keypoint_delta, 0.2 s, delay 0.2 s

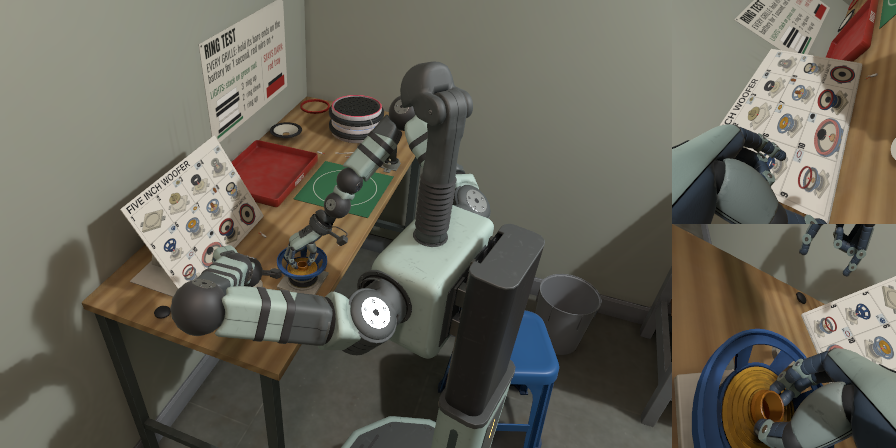R -86 1022 1152, -2 100 -1, -98 -2 -20, 24, tips 12 21 104, 20 57 105, 5 57 106, -8 36 47. L -267 941 1032, -29 91 30, 40 40 -83, 45, tips 13 0 104, 13 -78 105, 5 -37 63, -8 -34 55. Base. Camera 1089, 0 61 79, 100 -1 0

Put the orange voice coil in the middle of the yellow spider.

R500500500504500501495499499t500498500i500502500m500502500r500500500 L500500500498498504502502496t500500501i500500500m500500500r500500500 B500500500
